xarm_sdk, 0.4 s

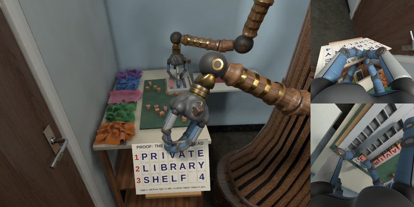R 541 -481 838, 1 0 -100, 100 7 1, 26, tips 0 -24 179, 137 0 165, 0 21 178, -138 0 165. L 587 402 1028, 48 43 -76, 58 49 65, 4, tips 0 12 175, 11 0 175, 0 -12 176, -11 -1 176. Base. Camera 575 835 1484, 9 -83 -55, -100 -6 -8
right.set_servo_cartesian([541.1, -480.6, 837.7, 179.4, -0.1, 93.9])
right.set_gripper_position(112)
right.move_thumb(0.0, -24.3, 179.1)
right.move_index(136.8, 0.0, 165.1)
right.move_middle(0.1, 21.2, 177.5)
right.move_ring(-137.6, 0.0, 164.7)
left.set_servo_cartesian([587.3, 401.8, 1028.4, 139.7, -1.1, 130.9])
left.set_gripper_position(17)
left.move_thumb(0.0, 11.7, 175.4)
left.move_index(11.1, 0.0, 175.5)
left.move_middle(-0.2, -11.8, 175.7)
left.move_ring(-10.9, -0.7, 175.6)
base.move(0.0, 0.0, 0.0)

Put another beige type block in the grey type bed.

right.set_servo_cartesian([541.9, -481.0, 845.0, 179.5, -0.1, 93.9])
right.set_gripper_position(150)
right.move_thumb(0.0, -24.4, 179.3)
right.move_index(136.7, 0.0, 165.1)
right.move_middle(-0.8, 29.8, 181.3)
left.set_servo_cartesian([587.2, 401.9, 1028.9, 139.6, -1.2, 130.9])
left.set_gripper_position(0)
left.move_thumb(-5.0, -10.3, 158.6)
left.move_index(-23.0, -18.1, 145.4)
left.move_middle(17.8, 26.2, 141.7)
left.move_ring(22.1, 15.2, 147.6)
base.move(0.1, -0.2, 0.0)
